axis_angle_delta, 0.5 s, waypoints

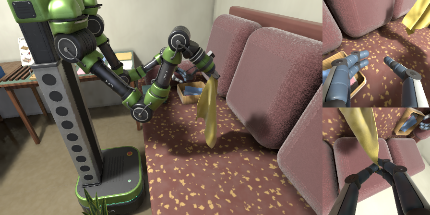R 625 -329 1116, 57 47 -67, -39 88 28, 0, tips 0 -4 146, 12 5 148, -12 3 147. L 592 70 915, 58 -63 -52, -73 -68 1, 34, tips 0 26 145, 12 -25 147, -12 -25 146. Base. Camera 322 -1043 1454, 9 83 -55, 99 -14 -5

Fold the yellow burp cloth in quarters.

right position: 2.4 6.1 0.5; rotation: 0.86 -0.13 -0.50 23.6; thumb: 0.0 1.4 -0.7; index: 0.0 -1.4 -0.7; middle: 0.0 -1.1 -0.5
left position: -3.0 -2.5 0.0; rotation: -0.62 -0.48 -0.62 11.0; gripper: 3.4; thumb: 0.0 0.0 0.0; index: 0.0 -0.1 0.0; middle: 0.0 0.0 0.0
base: 0.0 0.0 0.0
